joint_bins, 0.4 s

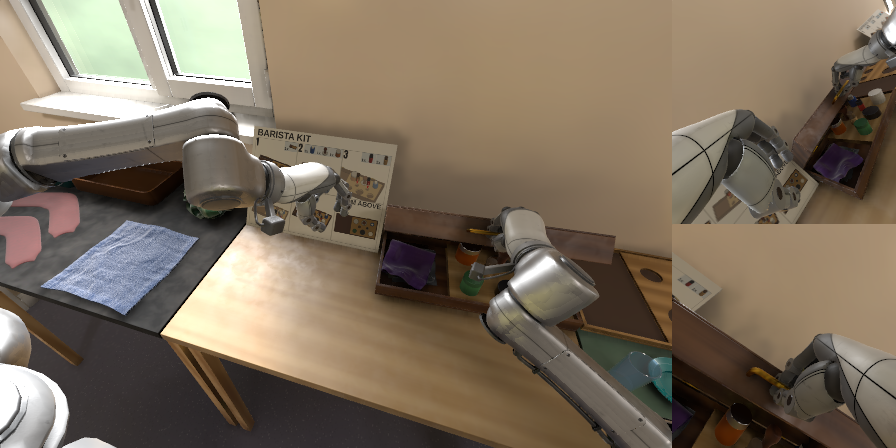R joints 29 35 -42 122 -13 -74 61, 663 -159 201, 57 2 -82, 82 1 57, 0, tips 19 52 131, 27 57 136, 7 50 131, -11 47 60. L joints 56 77 -45 130 -122 51 -135, 543 161 277, 30 -18 -94, -81 48 -34, 33, tips 15 -26 134, 26 -75 136, 7 -75 135, -11 -43 72. Torso joints 733. Base. Head 17 41. Camera 135 25 640, 72 22 -66, 29 -96 0

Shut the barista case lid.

107 126 122 128 98 144 137 0 128 128 128 128 128 128 128 127 128 128 128 128 128 128 128 127 128 128 127 82 128 128 128 128 128 128 128 128 128 128 128 128 128 128 128 128 128 128
